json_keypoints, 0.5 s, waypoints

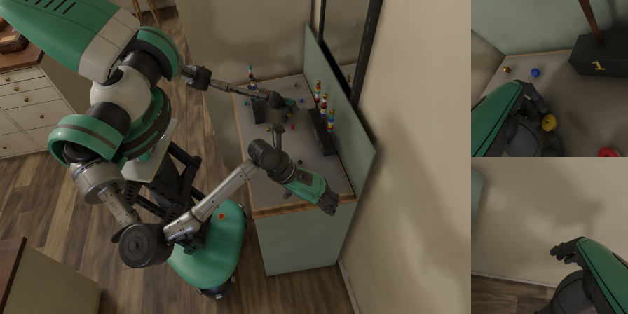R 578 -173 1159, 0 0 -100, 100 0 0, 96, tips 15 -12 123, 21 106 124, 4 106 125, -13 107 122, -28 104 102. L 444 466 808, 1 3 -100, -37 -93 -3, 20, tips 17 -22 106, 17 -71 107, 7 -43 74, -10 -40 66, -21 -39 60. Base. Camera 580 -575 1865, -25 57 -78, 96 23 -14
{"right": {"points": [577.6, -173.5, 1278.5, 519.6, -173.5, 1158.6, 635.6, -173.4, 1158.5], "thumb": [14.9, -12.0, 123.1], "index": [21.1, 105.6, 124.2], "middle": [3.9, 106.3, 125.3], "ring": [-12.5, 106.7, 121.6], "little": [-28.2, 104.4, 102.2]}, "left": {"points": [442.0, 462.3, 927.6, 436.2, 447.5, 807.0, 451.1, 484.6, 808.4], "thumb": [16.5, -22.3, 106.0], "index": [16.7, -71.2, 107.5], "middle": [6.6, -43.5, 74.4], "ring": [-9.6, -40.1, 66.0], "little": [-21.5, -39.0, 59.9]}, "base": [0.0, 0.0, 0.000]}

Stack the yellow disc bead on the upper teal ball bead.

{"right": {"points": [578.2, -173.0, 1278.3, 520.1, -173.0, 1158.3, 636.1, -172.9, 1158.2]}, "left": {"points": [442.1, 462.4, 925.1, 437.6, 451.5, 804.6, 449.4, 480.8, 805.7], "thumb": [17.5, -27.5, 105.9], "index": [18.1, -63.8, 107.5], "middle": [6.6, -43.5, 74.5], "ring": [-9.7, -40.1, 65.6], "little": [-21.3, -39.0, 59.9]}}
